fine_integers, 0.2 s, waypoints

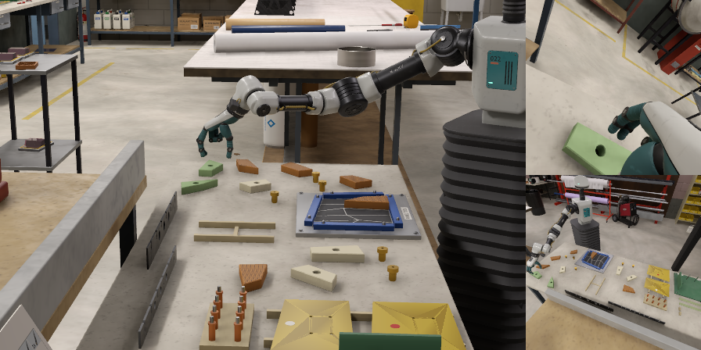R 430 -752 843, 0 0 -100, 29 -96 0, 65, tips 15 7 125, 23 87 126, 6 87 126, -10 40 66, -21 39 59. Base. Camera 2450 762 1473, -80 -53 -27, -56 83 1
43007,-75203,84304,-31079,-4585,20,6481,1471,697,12464,2349,8690,12567,601,8665,12562,-984,4027,6565,-2141,3897,5943,0,0,0

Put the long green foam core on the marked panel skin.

42976,-75182,84341,-31080,-4585,19,6528,1481,705,12461,2345,8708,12567,598,8682,12564,-994,4038,6511,-2085,3911,5892,-549,-1010,107
